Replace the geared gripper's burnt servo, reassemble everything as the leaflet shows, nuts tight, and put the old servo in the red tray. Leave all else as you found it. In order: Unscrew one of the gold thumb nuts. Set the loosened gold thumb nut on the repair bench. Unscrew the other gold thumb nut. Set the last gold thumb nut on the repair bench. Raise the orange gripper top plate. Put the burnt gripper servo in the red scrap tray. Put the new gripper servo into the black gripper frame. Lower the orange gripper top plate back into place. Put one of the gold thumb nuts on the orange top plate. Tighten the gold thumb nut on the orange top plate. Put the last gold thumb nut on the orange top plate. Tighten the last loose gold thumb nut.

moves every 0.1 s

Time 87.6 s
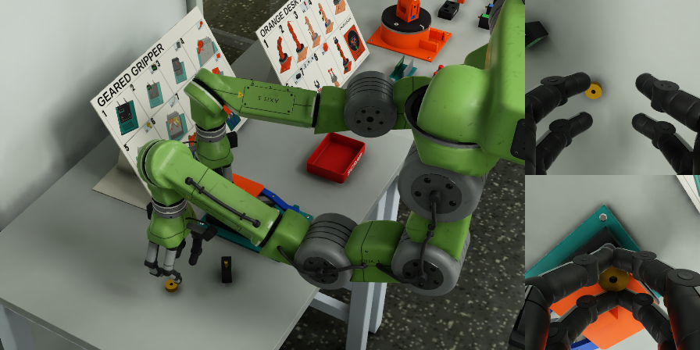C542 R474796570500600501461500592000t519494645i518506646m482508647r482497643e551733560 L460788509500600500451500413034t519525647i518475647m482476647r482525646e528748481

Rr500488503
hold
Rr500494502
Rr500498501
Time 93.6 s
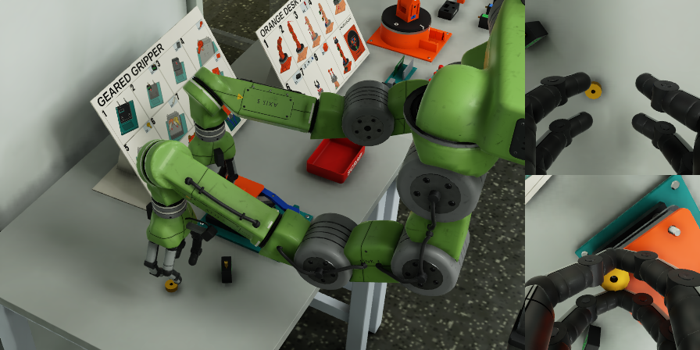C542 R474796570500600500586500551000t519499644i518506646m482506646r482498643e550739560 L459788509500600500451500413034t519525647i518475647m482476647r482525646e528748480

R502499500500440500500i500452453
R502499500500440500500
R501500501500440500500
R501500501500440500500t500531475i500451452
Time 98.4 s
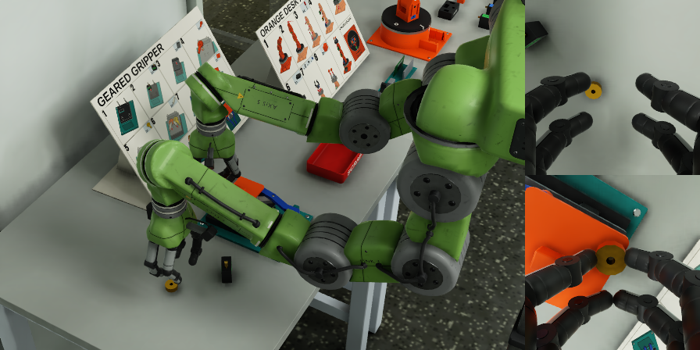C542 R474796574500600500400500500018t518482646i518516646m482506641r482495641e550745562 L459788509500600500451500413034t519525647i518475647m482476647r482525646e528748480

Rt500532481i500457470
Rt500530484i500460475m500474484r500525484
Rt500526487i500464479m500478488r500521488
Rt500525488i500465481m500480489r500520489
Rt500523489i500467482m500482490r500518490
Rt500522490i500469484m500484491r500517491
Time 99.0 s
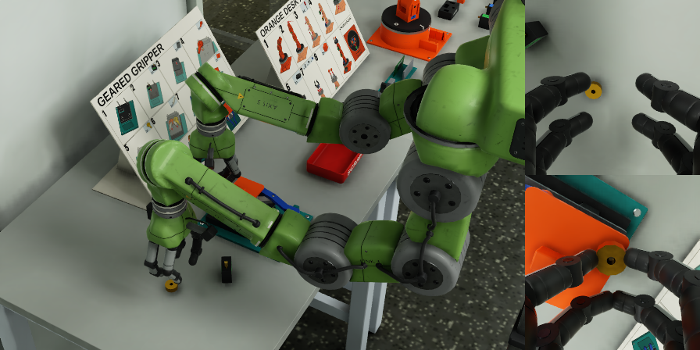C542 R474796574500600500400500499018t518483646i518516646m482505641r482495641e550745562 L460788509500600500451500413034t519525647i518475647m482476647r482525646e528748480

R499498500500488500500t500519492i500472487m500487494r500513494
R496498499500465500500t500518493i500475489m500489495r500511495
R494498497500450500500t500517494i500476490m500490496r500510496
R494499496500446500500t500516494i500477490m500491496r500509496
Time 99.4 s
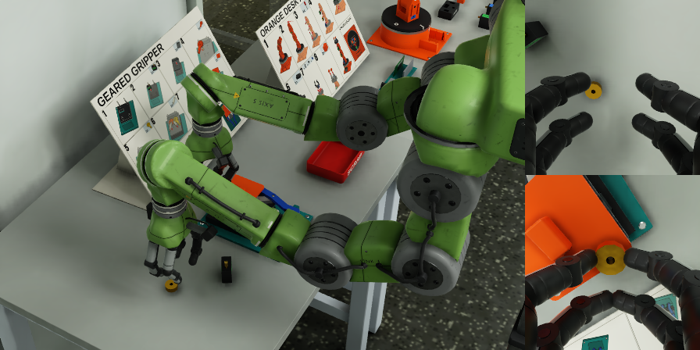C542 R471796573500600500415500448019t518482646i518516646m482506642r482494642e548743562 L460788509500600500451500413034t519525647i518475647m482476647r482525646e528748480

R495499495500445500500i500478491m500492496
R496499494500444500500i500479491r500508496
R498499493499444500500t500516494
R499499492499444500500m500493496
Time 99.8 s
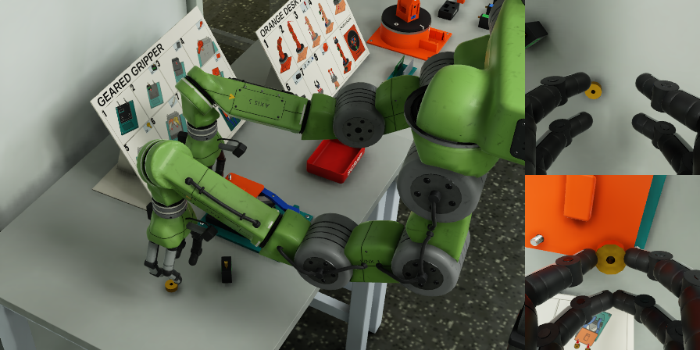C542 R470796571500600500481500402019t519482646i518517646m482506642r482494642e546740561 L460788509500600500451500413034t519525647i518475647m482476647r482525646e528748480

R501499492500444500500
R502499492500444501500
R504499492500445501500
R506499493500445500500t499514494i500479491m500493497r500507497
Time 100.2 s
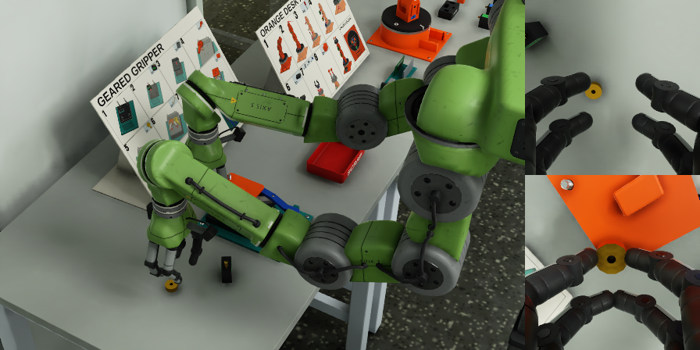C542 R470796567500600500560500420019t519482646i518517647m482506642r482494642e547740559 L460788509500600500451500413034t519525647i518475647m482476647r482525646e528748481

R507499494500444500500
R508499495500444500500
R509499497500444500500
R509499499500445500500t500514495
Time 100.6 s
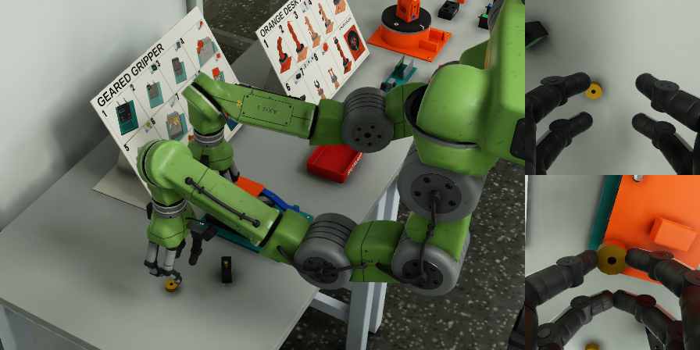C542 R473796565500600500600500491019t518483646i518517647m482506642r482494642e550741558 L460788509500600500451500413034t519525647i518475647m482476647r482525646e528748481

R509499500500445500500
R509499502500444500500
R509500503500444500500
R508500505500444500500
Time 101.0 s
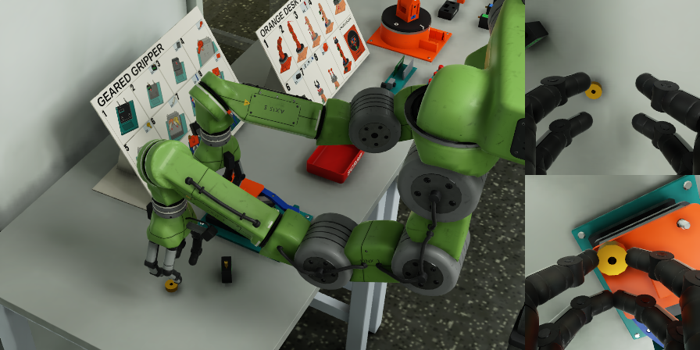C542 R477796567500600500573500568019t518483646i518517647m482506642r482494642e553741558 L460788509500600500451500413034t519525647i518475647m482476647r482525646e528748481

R506497504500457500500
R503494502500479500500
R502493500
R502492500
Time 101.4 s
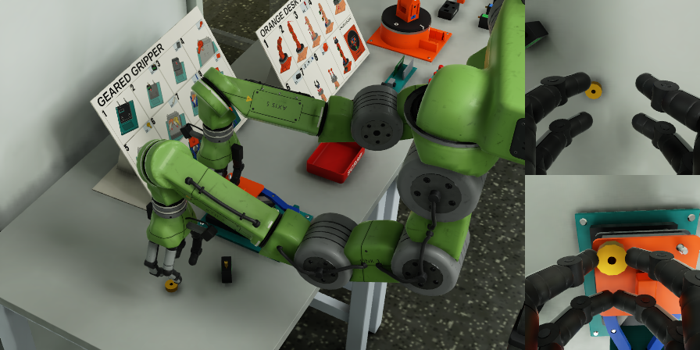C542 R478794567500600500551500586019t518483647i518517647m482506642r482494642e554740559 L459788509500600500451500413034t519525647i518475647m482476647r482525646e528748481

R501493500
hold
hold
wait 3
R502500501
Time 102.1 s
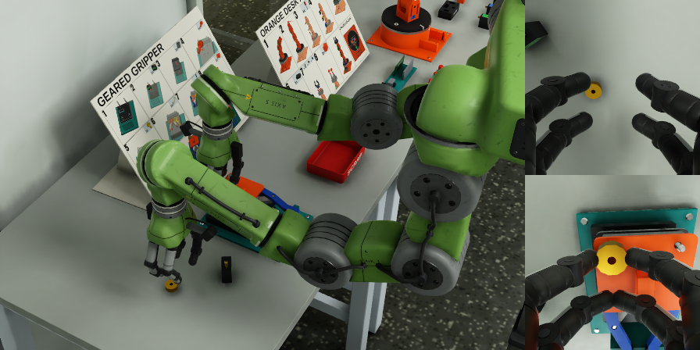C542 R477793567500600500551500586019t518483647i518517647m482506642r482494642e554740559 L459788509500600500451500413034t519525647i518475647m482476647r482525646e528748480

hold
R502500500
hold
hold
R507490509 L510500520t500497500i500503500m500502500r500498500
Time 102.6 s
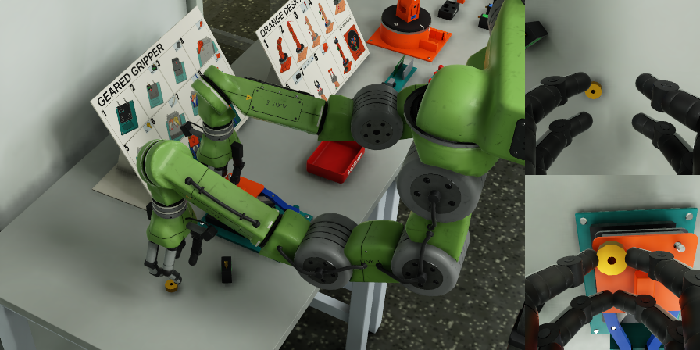C542 R478793568500600500551500586019t518483647i518517647m482506642r482494642e554740559 L460788510500600500451500413034t519525647i518475647m482476647r482525646e528748480

R514482519 L519500540t500495499i500507498m500507498r500494499
R523486531 L523500549t500483494i500524491m500524491r500477492
R530496540 L524500549t500498499i500504499m500503499r500497499
R532501544 L523500548t500503501i500495502m500495502r500504502
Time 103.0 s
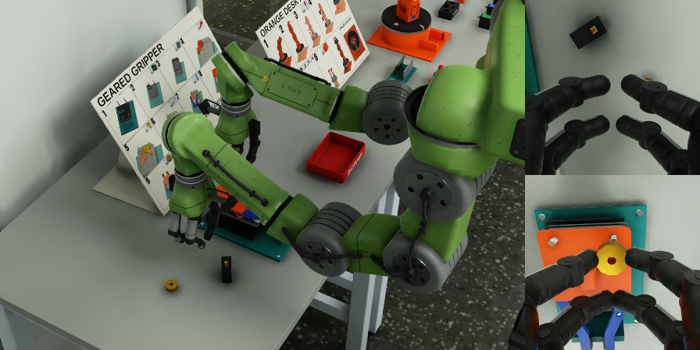C542 R488789582499600500551500586019t518483647i518517647m482506642r482494642e561741563 L469788531500600500451500413011t519516644i518488643m482488643r482513643e530748488

R531503545500500499500 L522500547r500511504
R530508543 L522500547
R530513541 L522500547
R529520539 L522500546
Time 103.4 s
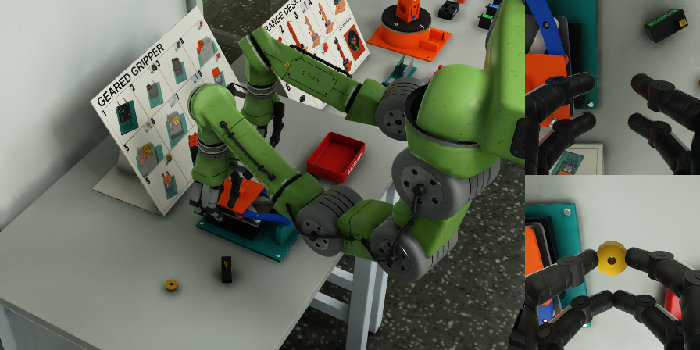C542 R500793601500600500551500586019t518483647i518517647m482506642r482494642e569744570 L478789552500600499451500413027t519522646i518478647m482478646r482522646e530748498

R528524538 L522500546
R527526538 L522500546
R526527536 L520500543
R524527533 L513500526
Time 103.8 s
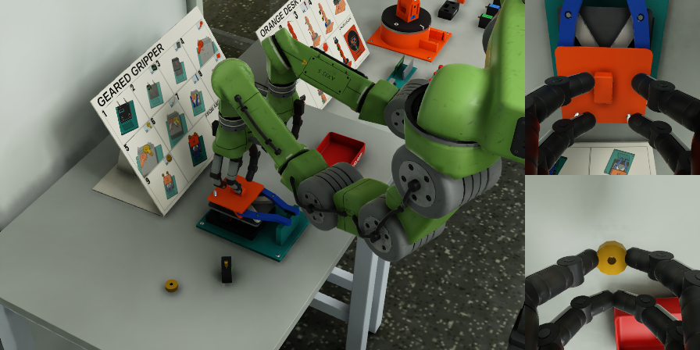C542 R511805618500600499551500586019t518483647i518517647m482506642r482494642e575748575 L486789571500600499451499413027t519522646i518478647m482478646r482522646e531745510

R521526528 L505499508
R513522516t501514494i499479491
R505517504i499479491
R501508499i499479491
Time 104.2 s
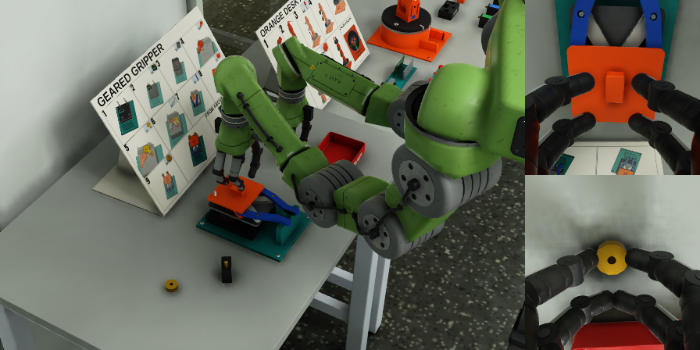C542 R516814624501600500551500586019t519483646i518517647m482506642r482494642e577751578 L487789572500600500451500413027t519522646i518478647m482478646r482522646e531745511

Ri499479491
Ri499479491
Ri499479492
Ri499479491
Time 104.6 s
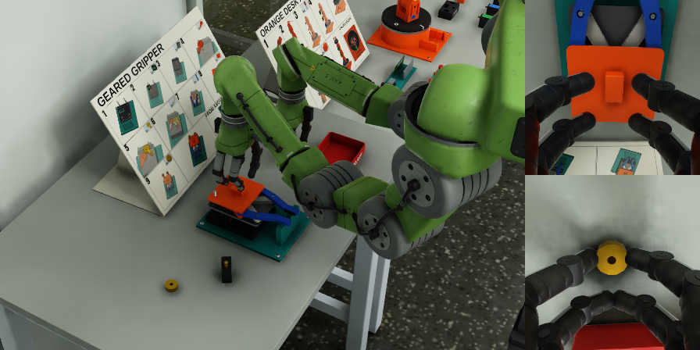C542 R516814624500600500551500586019t519483646i518517647m482506642r482494642e578752578 L487789572500600500451500413027t519522646i518478647m482478646r482522646e531745511

Ri499479491
L500500498
L499500497
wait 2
L501499499
hold
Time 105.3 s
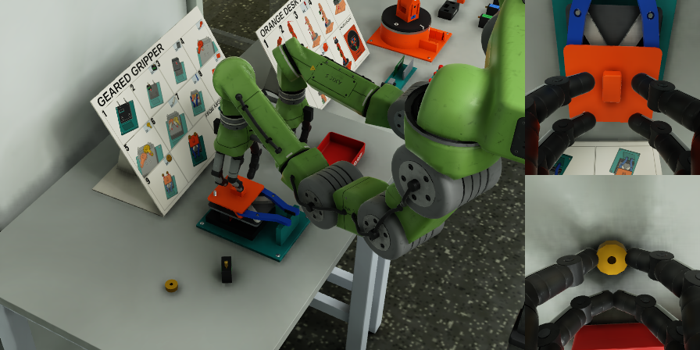C542 R516814624500600500551500586019t519483646i518517647m482506642r482494642e578752578 L486790571500600500451500413027t519522646i518478647m482478646r482522646e531745511

Rt500507497i500489496m500496498r500503498 L498503500
Rt500501500i500499500m500499500r500501500 L494511502
R500500499t500499500i500501500m500501500r500499500 L494516503
Rt500499500i500502500m500502500r500499500 L497515501
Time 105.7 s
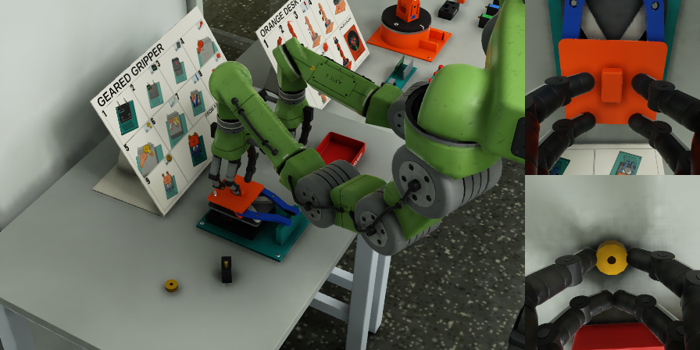C542 R516814624500600500551500586021t519481647i518519647m482507643r482493643e577752578 L484794572500600500451500413027t519522646i518478647m482478646r482522646e530745512

Rt500498500i500502500m500502500r500498500 L500510499
Rt500497500i500502500m500503500r500497500
Rt500493500i500506500m500511502r500488502
Rt500495500i500505500m500513503r500486503
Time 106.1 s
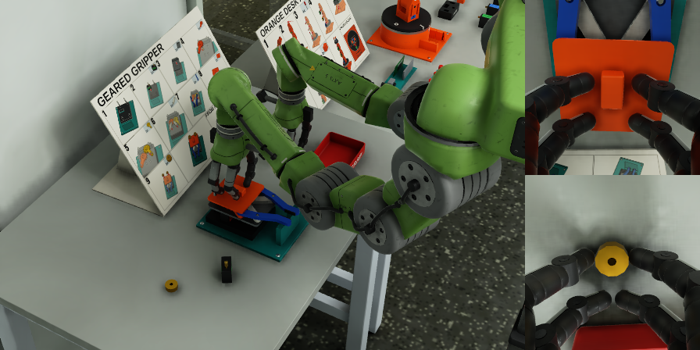C542 R515815624500600500551500586028t519478647i518521647m482511643r482489643e577752578 L484797573500600500451500413027t519522646i518478647m482478646r482522646e530746511

Rm500512503r500487503 Lt500495500i500505500m500505500r500496500
Rm500508502r500492502 Lt500491500
Lt500496500i500505500r500496500
Rm500503501r500497501 Lt500496500i500505500m500505500r500495500
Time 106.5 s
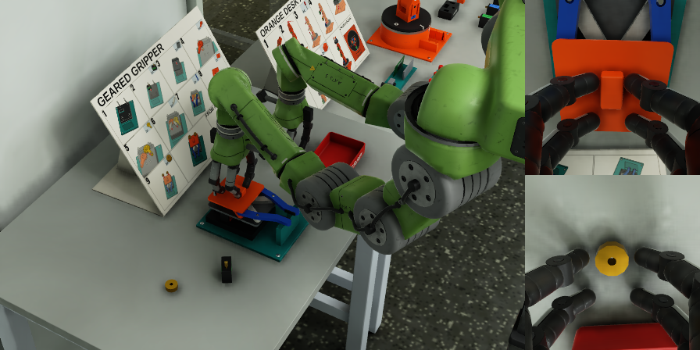C542 R515815624500600500551500586035t519475647i518525647m482523646r482477646e577752578 L484797573500600500451500413017t519515646i518482647m482483646r482519646e530746511

Lt499497500i500505500m500505500
Li500502500r500496500
Lt500497498i500507497m500505498r500495498
Lt500488495i500519492m500516493r500484493
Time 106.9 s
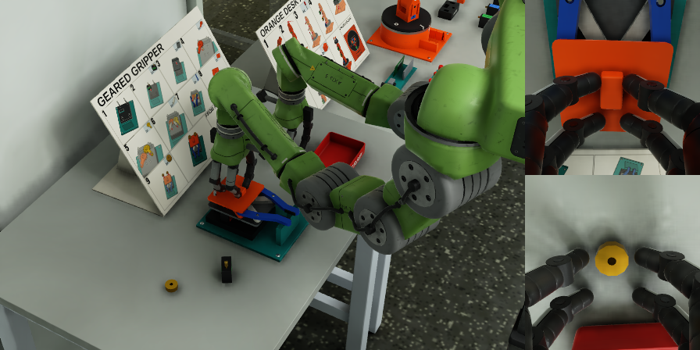C542 R516815624500600500551500586035t519475647i518525647m482524647r482475647e577752578 L484796573500600500451500413015t518515647i518484647m482487646r482514646e530746511

Lt500481490i500530484m500525486r500474486
Lt500478489i500532483m500525486r500475486
Lt500477489i500532483r500479488
Lt500478489
hold
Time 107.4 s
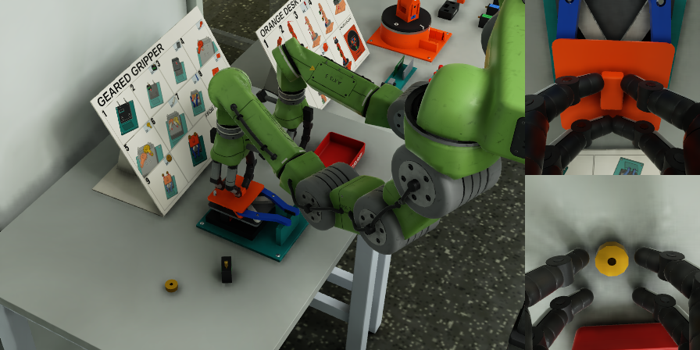C542 R515815624500600500551500586035t519475647i518525647m482524647r482475647e577752578 L484797573500600500451500413011t518513646i518486646m482495642r482506642e530746511

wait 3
R500499498
R500499497
hold
hold
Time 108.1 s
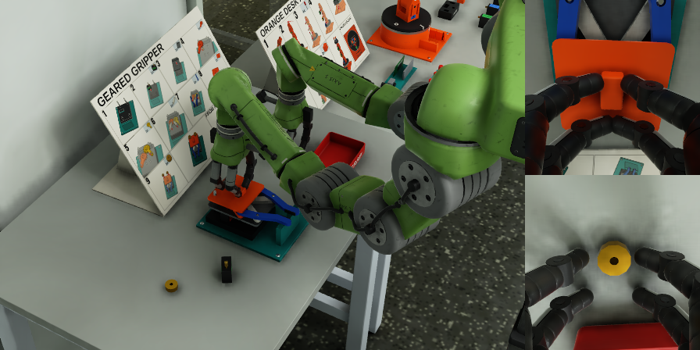C542 R515815624500600500551500586035t519475647i518525647m482524647r482475647e578752577 L484797573500600500451500413011t518513646i518486646m482495642r482506642e530746511

hold
L501494499
L501489499
L500487499
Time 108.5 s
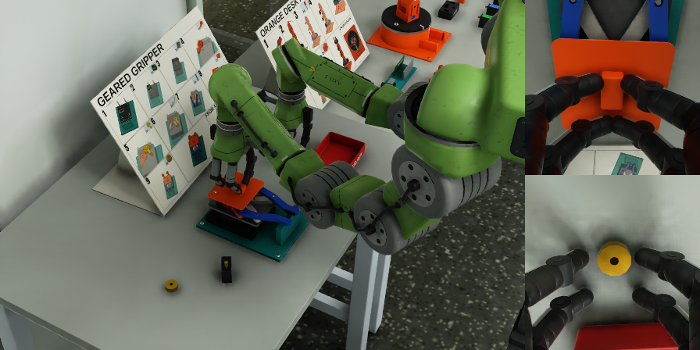C542 R515815624500600500551500586035t519475647i518525647m482524647r482475647e577752577 L484794573500600500451500413011t518513646i518486646m482495642r482506642e530746511

L501488498
L504492497
L507497495
L508499494
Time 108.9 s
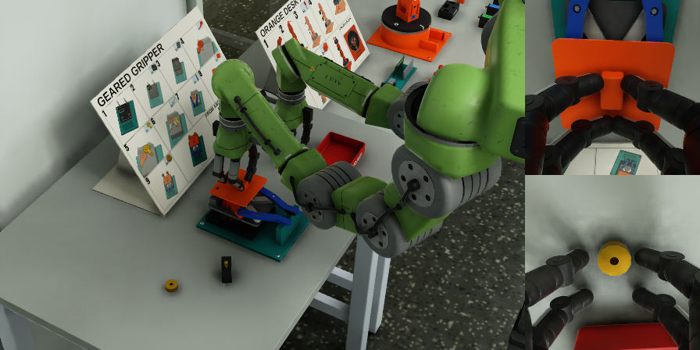C542 R515815624500600500551500586035t519475647i518525647m482524647r482475647e577752577 L486791572500600500451500413011t518513646i518486646m482495642r482506642e531745511

L508500494
L507504495
L504509496
L502509497i499532482
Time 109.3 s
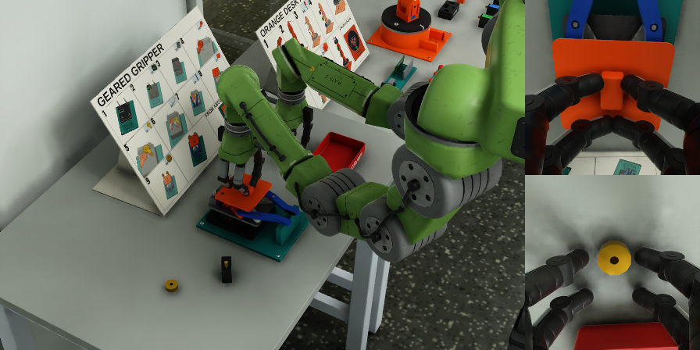C542 R515815624500600500551500586035t519475647i518525647m482524647r482475647e577752577 L488794570500600500451500413011t518513646i518486646m482495642r482506642e533748509

L501507498i499532482
L501506499i499532482
L500505499i499532483
L500502499i499532483
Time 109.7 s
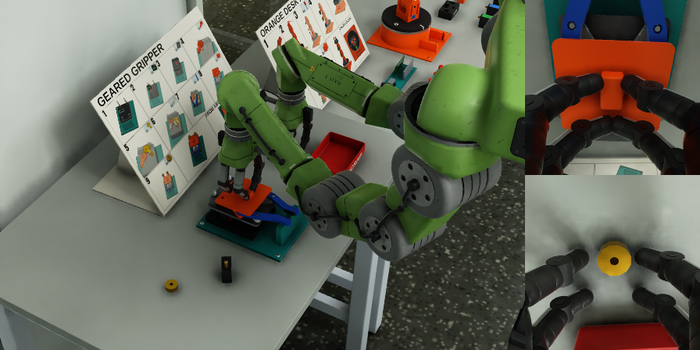C542 R515815624500600500551500586035t519475647i518525647m482524647r482475647e577752577 L488797570500600500451500413011t518513646i518486646m482495642r482506642e533749509

Li498532482
Li498532482
Li498532482
Lt500483493i499525488m500516492r500484492
Lt500494498i500509497m500506498r500494498
Lt500501500i500499500m500499500r500501500
Lt500501500r500501500
Lt500502499i500498499m500498499r500502499
Lt500502500i500498500m500498500r500502500
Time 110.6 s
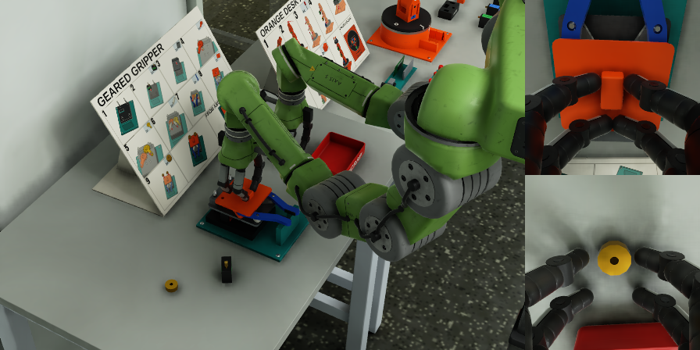C542 R515815624500600500551500586035t519475647i518525647m482524647r482475647e577752577 L488797570500600500451500413017t518516646i518483646m482493643r482508643e533749509

Lt500504500i500496500m500497500r500503500
Lt500503500i500497500
Lt500502500m500492502r500506502
Lt500501500i500499500m500491503r500508503
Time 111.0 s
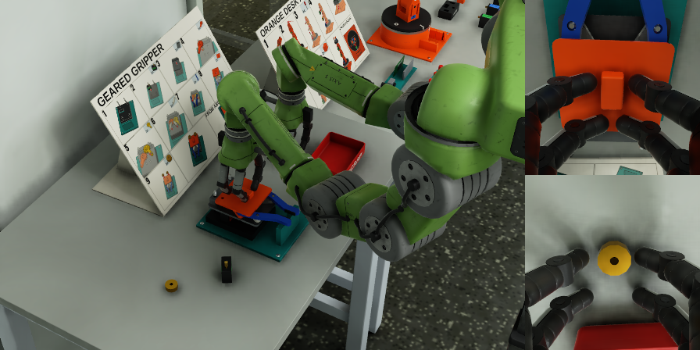C542 R515815624500600500551500586035t519475647i518525647m482524647r482475647e577752577 L488797570500600500451500413023t518519646i518480646m482488644r482512644e533749509

Lm500491503r500508503
Lm500494502r500506502
hold
Lm500498501r500502501
Lt500501500
Lt500504500i500497500m500496500r500504500
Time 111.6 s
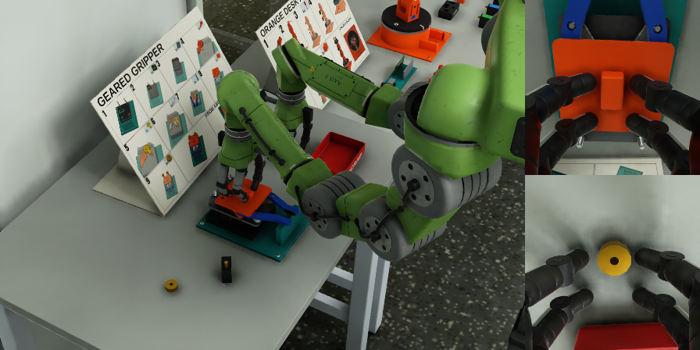C542 R515815624500600500551500586035t519475647i518525647m482524647r482475647e577752577 L488797570500600500451500413024t518520646i518480646m482480647r482520647e533749509

L501494498t500509500i500491500m500491500r500509500
L500490499t500514500i500486500m500486500r500514500
L498491500t500515500i500485500m500485500r500515500
L495494502m500489500r500511500
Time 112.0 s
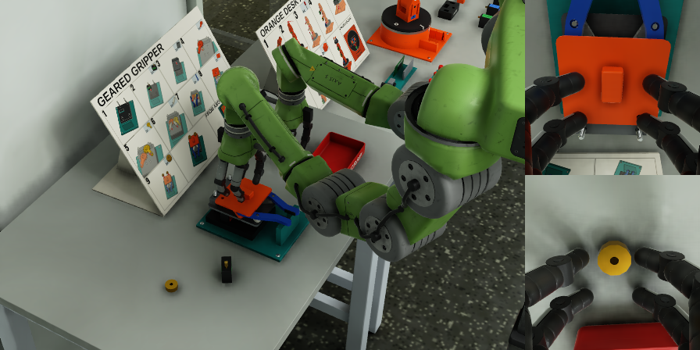C542 R515815624500600500551500586035t519475647i518525647m482524647r482475647e577752577 L488794571500600500451500413049t518533646i518468646m482468647r482532647e532748509

L494495502
L494495503t500501500
Lt500506500i500493500m500493500r500507500
Lt500511500i500488500m500488500r500512500
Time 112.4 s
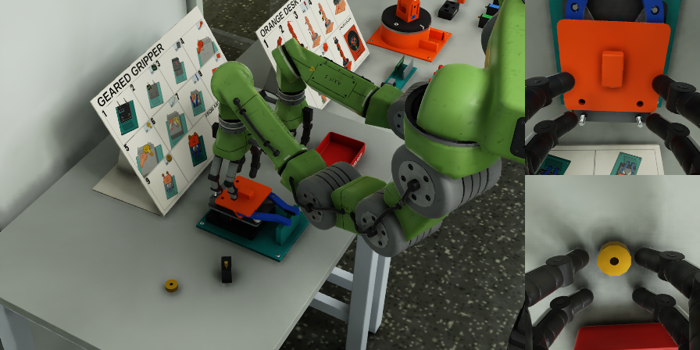C542 R515815624500600500551500586035t519475647i518525647m482524647r482475647e577752577 L485793572500600500451500413061t518539646i518462646m482462647r482538647e530746511

Lt500516500i500484500m500484500r500516500
Lt500517500i500482500m500482500r500518500
Lt500516500i500483500m500483500r500517500
hold
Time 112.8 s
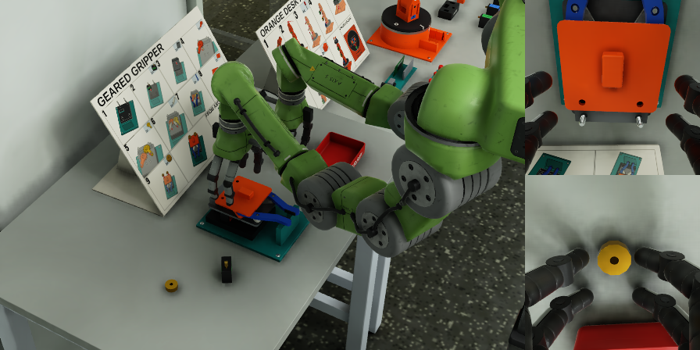C542 R515815624500600500551500586035t519475647i518525647m482524647r482475647e578752577 L485793572500600500451500413100t518559646i518442647m482442647r482558647e531746511

hold
hold
hold
hold
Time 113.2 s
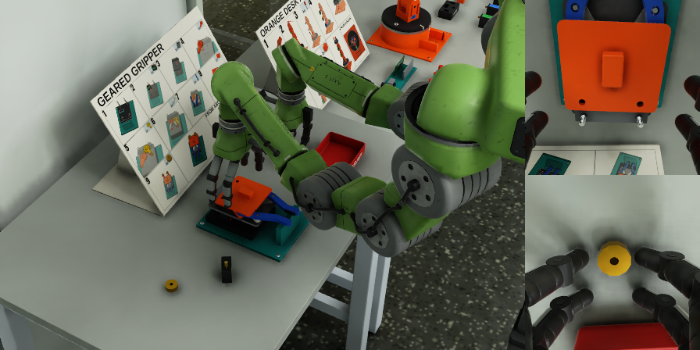C542 R515815624500600500551500586035t519475647i518525647m482524647r482475647e577752577 L485793572500600500451500413111t518564646i518436647m482436647r482564647e531746511

hold
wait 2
L496508501
L492517504
L491521505500501500500
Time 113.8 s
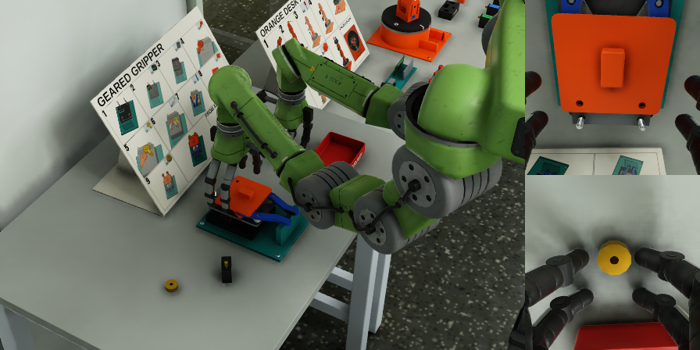C542 R515815624500600500551500586035t519475647i518525647m482524647r482475647e577752577 L484796573500600500451500413111t518564646i518436647m482436647r482564647e529746512

L491521504
L495518502
L499513500
L500506499
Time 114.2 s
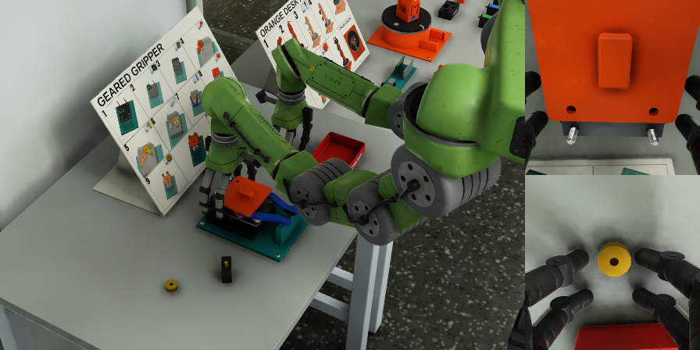C542 R515815624500600500551500586035t519475647i518525647m482524647r482475647e578752577 L481804575501600500450500413111t518564646i518436647m482436647r482564647e528746513

L501502498
hold
Lt500496501i500502500m500502500r500498500
Lt500493501i500505500m500504500r500496500
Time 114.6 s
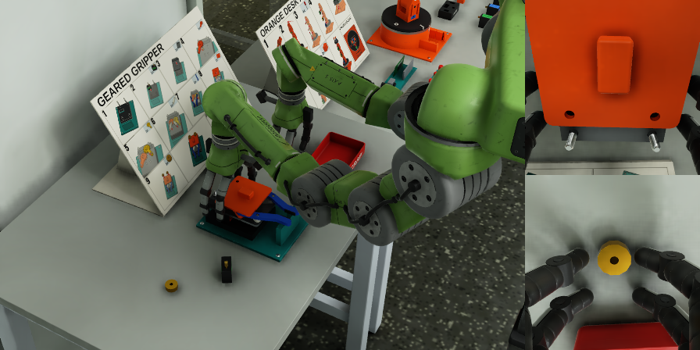C542 R515815624500600500551500586035t519475647i518525647m482524647r482475647e578752577 L481805575500600500450500413111t518563646i518436647m482436647r482564647e528746513

Lt500494500
Lt500497500i500505500m500504500r500496500
Li500505500m500504500r500496500
Li500505500
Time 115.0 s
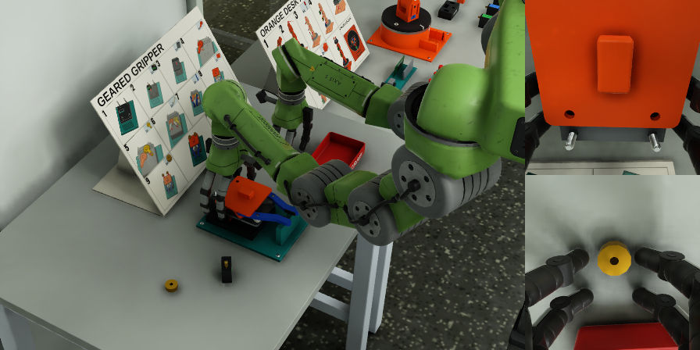C542 R515815624500600500551500586035t519475647i518525647m482524647r482475647e577752577 L481805575500600500450500413098t518558647i518443647m482442647r482558647e528746513

Lt500499500i500505500m500504500r500496500
Lt500497500i500505500m500504500r500496500
Li500505500r500496500
Lt500497500i500501500m500504500r500501500
Lt500497500m500504500
Lt500501500
Lt500497500i500507500m500504500r500494500
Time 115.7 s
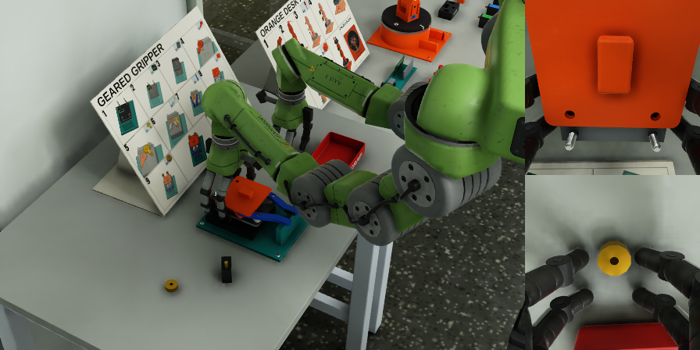C542 R515815624500600500551500586035t519475647i518525647m482524647r482475647e577752577 L481805575500600500450500413092t518555647i518447646m482447647r482556647e528746513

Lt500490500i500517500m500514500r500484500
Lt500482500i500526499m500523499r500474500
Lt500481500i500527499m500525499r500473500
Lt500482500m500525499
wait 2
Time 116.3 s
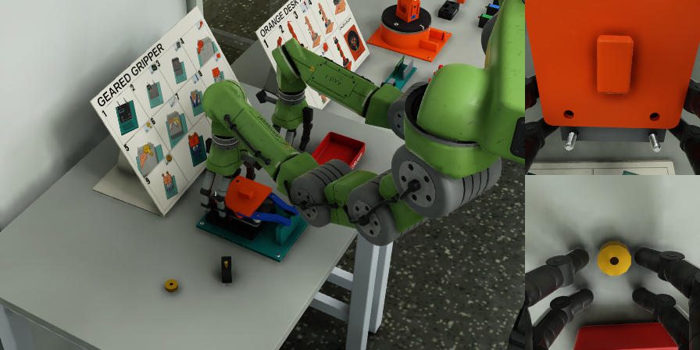C542 R515815624500600500551500586035t519475647i518525647m482524647r482475647e578752577 L481805575500600500450500413089t518554647i518448646m482449647r482554647e528746513

L500494498
L500489498
L500487499
L500487499
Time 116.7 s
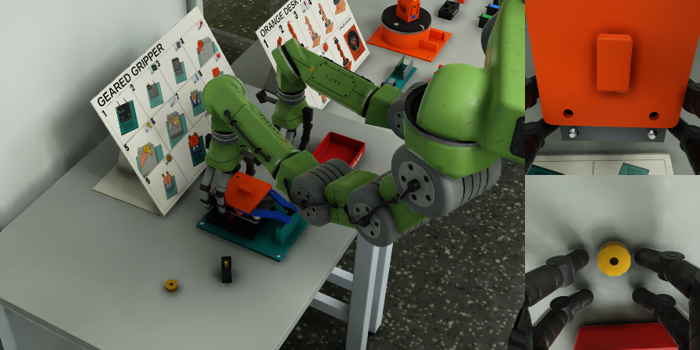C542 R515815624500600500551500586035t519475647i518525647m482524647r482475647e578752577 L481801575500600500450500413089t518554647i518448647m482449647r482554647e528746513

L500486499
R500498499 L501487498
R500495499 L501487499
R501492499 L500487498
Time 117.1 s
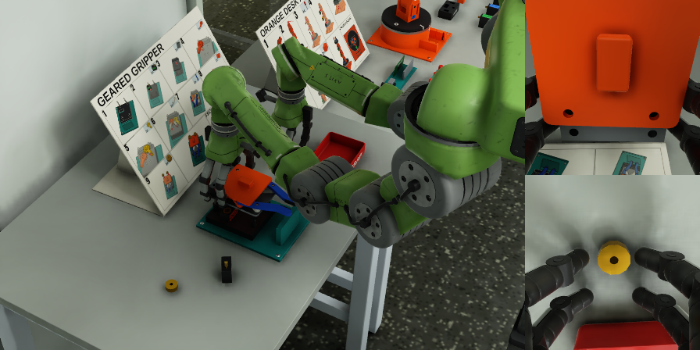C542 R515813624500600500551500586035t519475647i518525647m482524647r482475647e577751577 L481796575500600500450500413089t518554647i518448647m482449647r482554647e528745513

R501491498 L500484497
R500488498t500498500i500502500m500503500r500497500 L500482492
R498479494t500492500i500508500m500509500r500492500 L497486480
R495469488t500492500i500508500m500509500r500491500 L494492467
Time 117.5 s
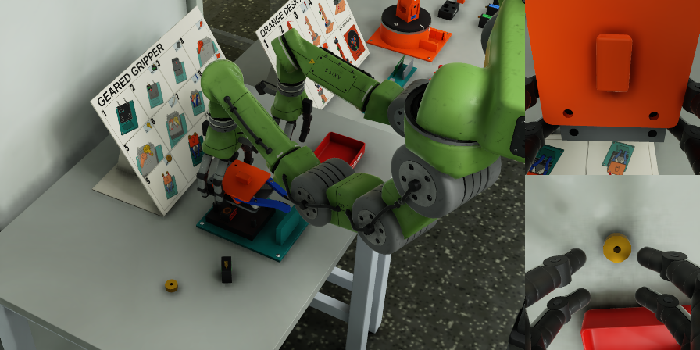C542 R515806623500600500551500586043t519470647i518529647m482529647r482471647e577750577 L480790569500600500450500413089t518554647i518448647m482449647r482554647e528744511

R489464477 L492497460
R483465467 L492498459
R480470460500499499500 L492499460
R478476457 L492500461
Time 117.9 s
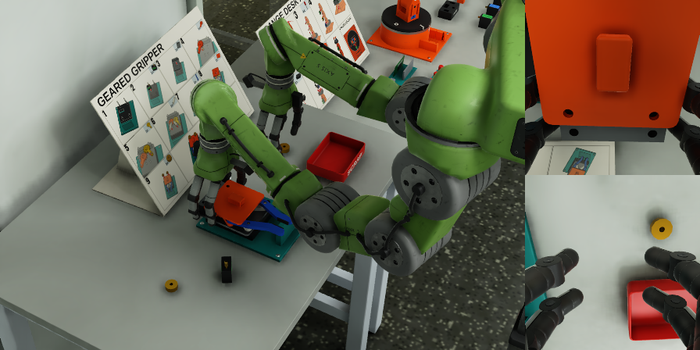C542 R507793608500600501550499586051t519466647i518533647m482534647r482466647e575745573 L477790552500600501450501413089t518554647i518448647m482449647r482554647e529749501

R477485454 L492500461
R478493453 L492499461
R478498452 L492500460
R477499451499499501500 L493500460
